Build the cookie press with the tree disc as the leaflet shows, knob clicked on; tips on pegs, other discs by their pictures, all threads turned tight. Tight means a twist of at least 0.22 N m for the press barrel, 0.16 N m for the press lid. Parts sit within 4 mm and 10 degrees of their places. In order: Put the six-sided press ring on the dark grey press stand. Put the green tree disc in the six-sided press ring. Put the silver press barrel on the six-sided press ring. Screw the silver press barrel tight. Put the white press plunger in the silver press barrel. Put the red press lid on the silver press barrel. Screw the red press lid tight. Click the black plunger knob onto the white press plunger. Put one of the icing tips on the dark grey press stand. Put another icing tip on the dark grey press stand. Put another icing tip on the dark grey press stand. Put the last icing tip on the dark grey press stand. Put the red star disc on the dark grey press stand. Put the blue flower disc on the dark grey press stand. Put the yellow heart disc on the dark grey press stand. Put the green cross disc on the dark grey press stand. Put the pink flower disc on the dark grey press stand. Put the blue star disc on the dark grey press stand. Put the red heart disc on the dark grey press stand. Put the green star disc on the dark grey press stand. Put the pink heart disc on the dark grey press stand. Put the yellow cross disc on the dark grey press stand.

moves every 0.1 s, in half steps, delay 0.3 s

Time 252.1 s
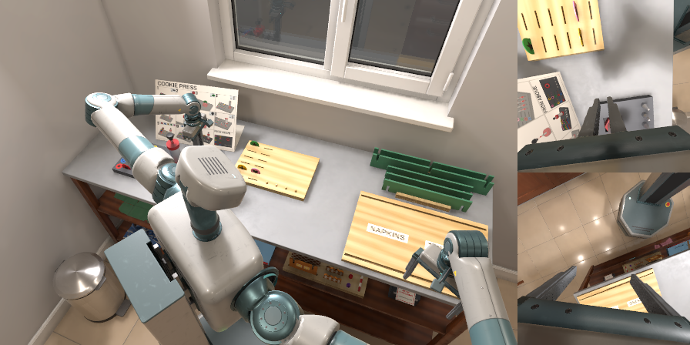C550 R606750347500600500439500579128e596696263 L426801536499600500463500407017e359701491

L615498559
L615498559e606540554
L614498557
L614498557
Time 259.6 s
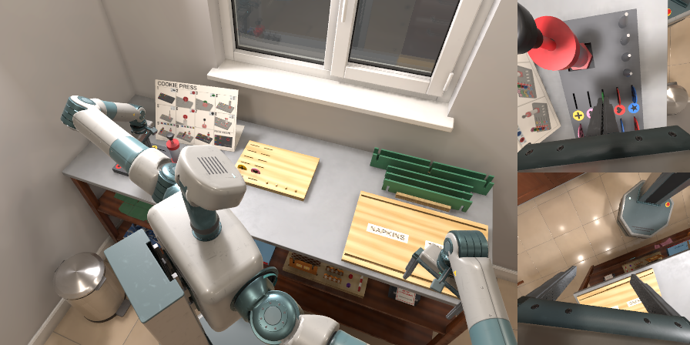C550 R606750347500600500439500580128e596696263 L361816543499600501463500407001e348694479

hold
hold
hold
L501498497500500500513
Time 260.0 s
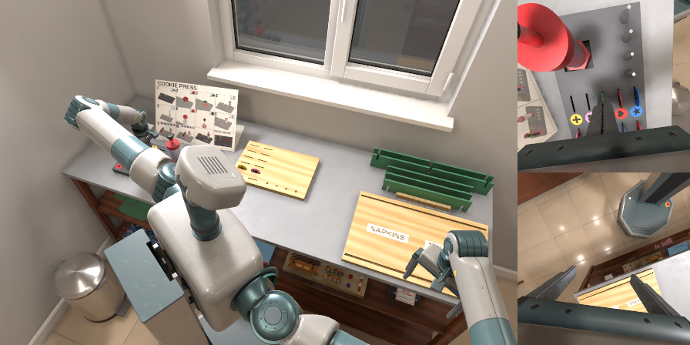C550 R606750347500600500439500580128e596696263 L361821543499600501463501407001e349696481

hold
hold
hold
hold
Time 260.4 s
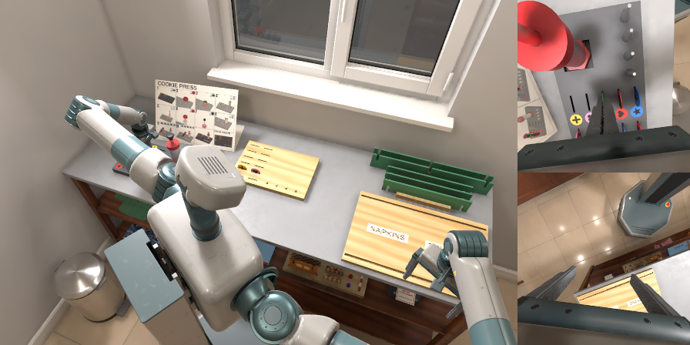C550 R606750347500600500439500580128e596696263 L361821543499600501463501407014e350696481

hold
L499470498
L502442495
L519420478
L540420455
L567442434e481456462
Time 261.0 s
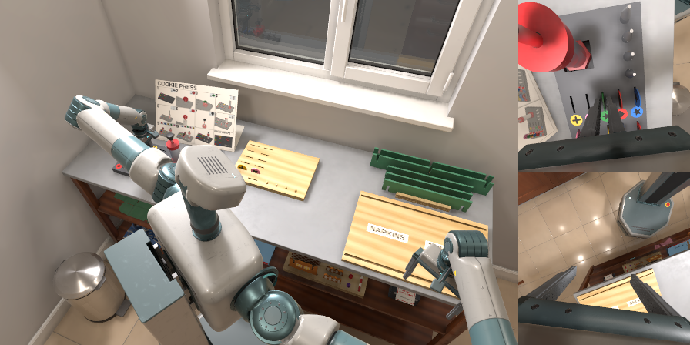C550 R606750347500600500439500580128e596696263 L361820543499600501463500407014e349695480

L586470422e487468473
L601488423
L608494429
L614496439
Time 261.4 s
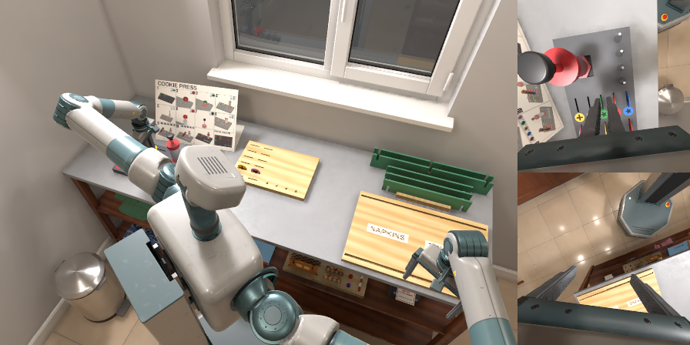C550 R606750346500600500439500580128e596696263 L369807535498600501463501407014e345685472

L619496448
L624496459e523526538
L626496471e526538546
L628496481499500496500e533548552
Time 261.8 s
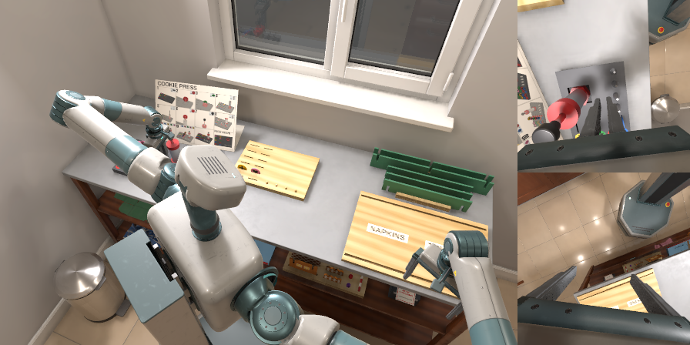C550 R606750347500600500439500580128e596695263 L389806523498600502463501407014e347684475

L629496489499500496503
L626496494
L627496501
L628496504
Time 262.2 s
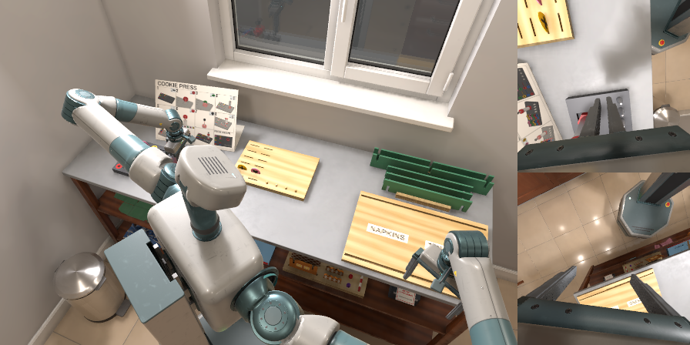C550 R606750347500600500439500580128e596695263 L409805518499600501463501407014e351689481

L629496506
L630494508
L629494506
L629494506
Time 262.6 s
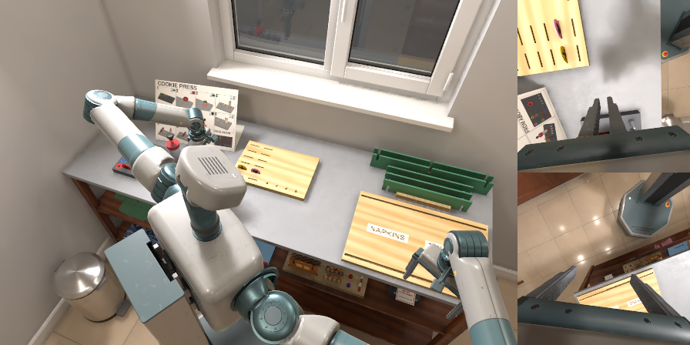C550 R606750347500600500439500580128e596696263 L434805519500600500463500407017e364702495

L629496506
L630496508e612558551
L624500506500500500500
L609516505
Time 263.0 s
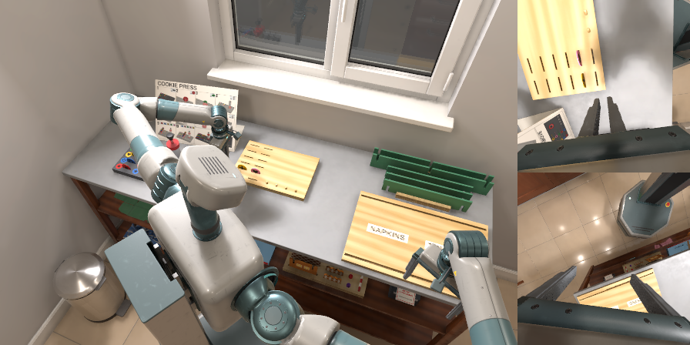C550 R606750347500600500439500579128e596696263 L455804520500600500463500407017e375712503

L585536504
L553552503
L526554501
L506538500501500497500
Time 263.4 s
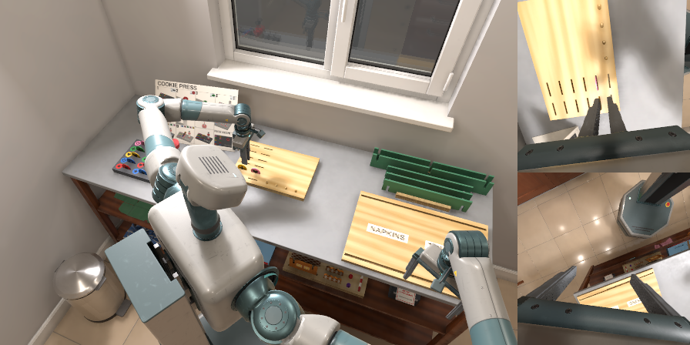C550 R606751347500600500439500579128e596695263 L479806522499600500463500407017e398724513

L499518498
hold
hold
hold
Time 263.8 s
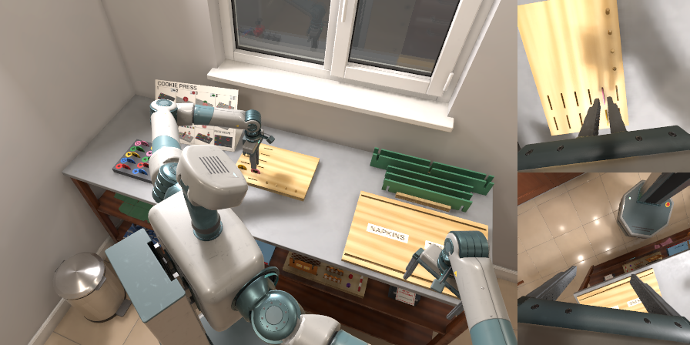C550 R606750347500600500439500580128e596695263 L484814522499600500463500407017e402727513

hold
hold
hold
L499514498
L500530500
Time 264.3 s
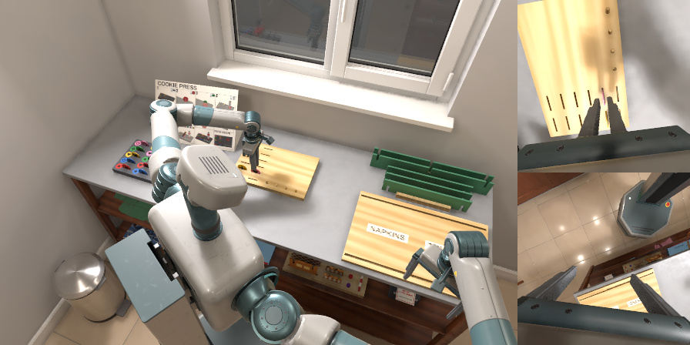C550 R606750346500600500439500580128e596695263 L484815522500600500463500407017e402727513

L502540499
L502536499
L501524497
L497510499
hold
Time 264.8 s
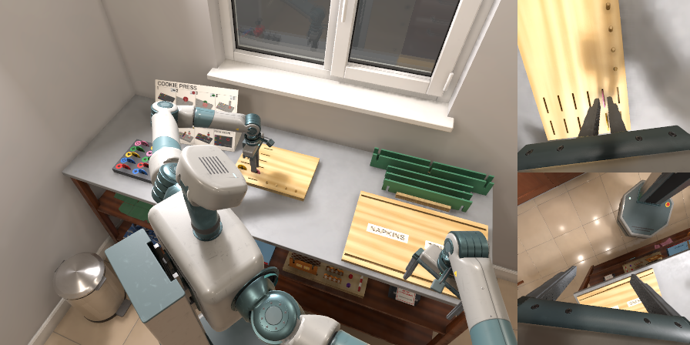C550 R606750347500600500439500580128e596695263 L484820522500600500463500407017e403730513

hold
L499498498500500500483
hold
hold
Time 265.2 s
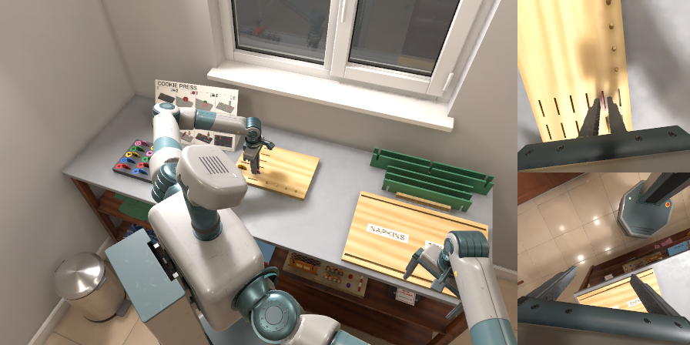C550 R606750347500600500439500579128e596695263 L484822522500600500463500407017e403731513

hold
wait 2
L498470501
L494440502
L475414512
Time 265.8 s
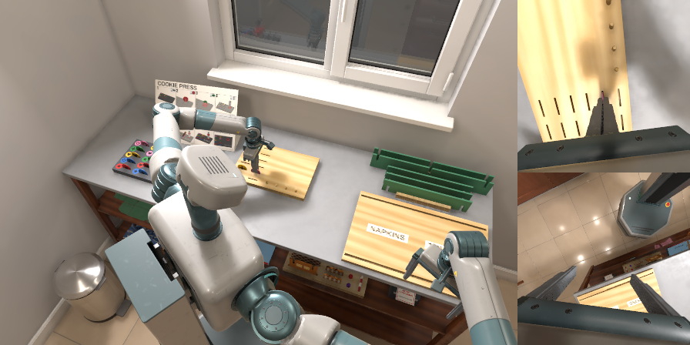C550 R606750346500600500439500580128e596695263 L484822522500600500463500407001e403731513

L451412523
L423432538
L402460551
L389484556
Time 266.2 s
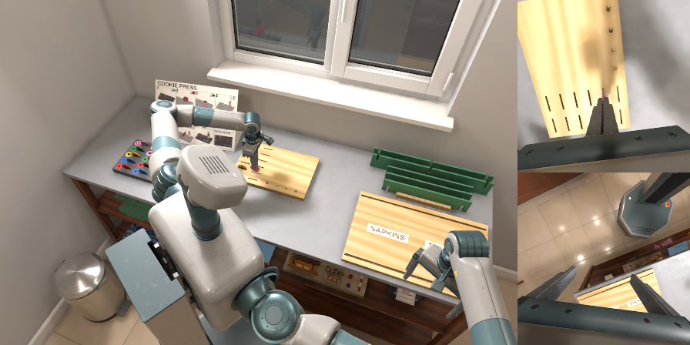C550 R606751347500600500439500580128e596695263 L483814523500600500463500407001e401727513

L384492560
L384496560
L384496560
L384496560
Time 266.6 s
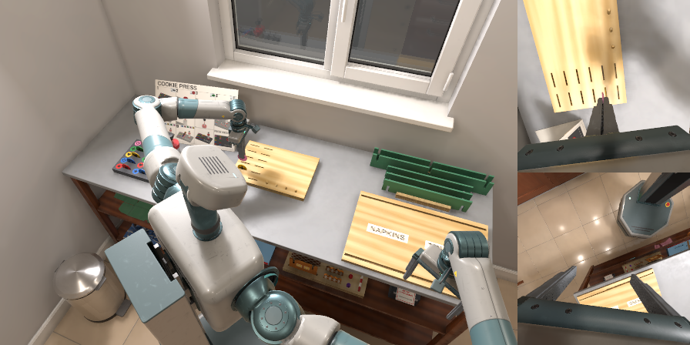C550 R606750346500600500439500580128e596695263 L468805531500600500463500407001e387719509

L384496560
L384496560
L383496558
L381494554
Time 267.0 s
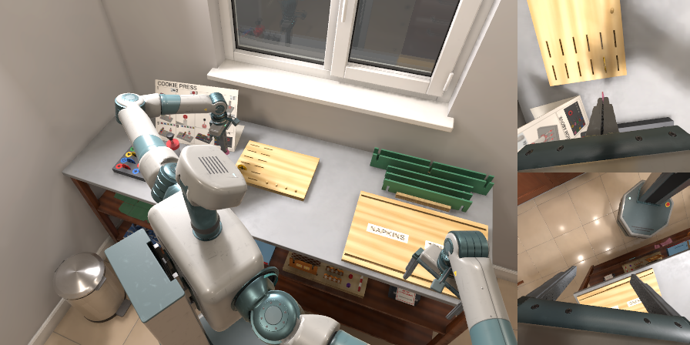C550 R606750347500600500439500580128e596695263 L447805542500600500463500407001e375711504

L380494550
L378494545e471480479
L376496539e469484475
L374496529
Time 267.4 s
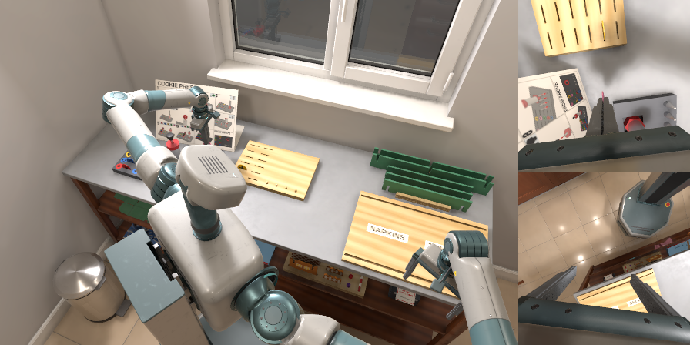C550 R606750347500600500439500580128e596695263 L423805554500600500463500407001e367704498

L372496517
L371496500
L372494485
L375494469
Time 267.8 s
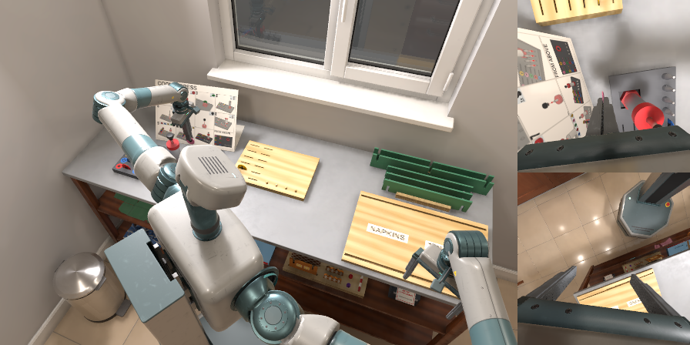C550 R606750347500600500439500580128e596695263 L401804560500600500463500407001e361701493

L379498458501500502500
L396516458
L418536465
L448552477e495516498
